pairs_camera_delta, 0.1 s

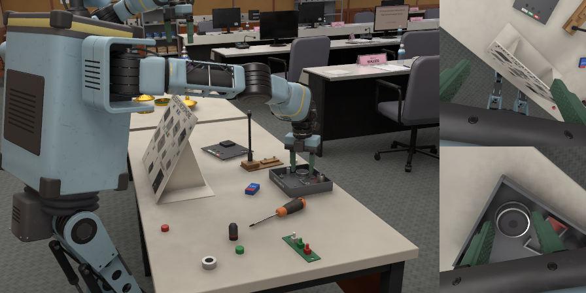R 283 77 1489, 6 94 33, 88 11 -46, 52. L -148 -393 1592, 4 94 33, 71 20 -68, 110. Base. Camera 608, -4 -94 -33

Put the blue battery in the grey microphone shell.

R: position x=-5 y=-24 z=-11 rotation rx=-0.1 ry=+0.0 rz=+0.0 | L: position x=+0 y=+0 z=+0
